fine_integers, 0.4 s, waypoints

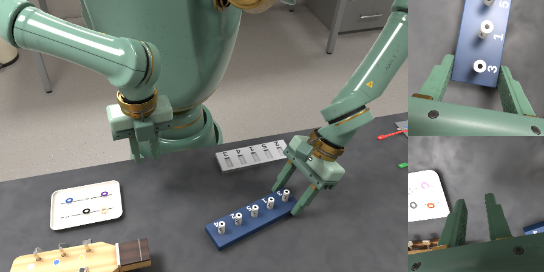R 407 140 106, 0 0 -100, -64 77 0, 24. L 337 421 19, 38 -30 -87, -64 -77 -1, 54. Camera 864 448 663, -68 -27 -69, -37 93 0
40679,14026,10585,-10677,29541,-11,2379,33741,42068,1934,27212,-9791,7100,5425

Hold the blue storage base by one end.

40604,13921,10623,963,31328,23,2378,34922,37616,1974,25336,-12737,6710,4369
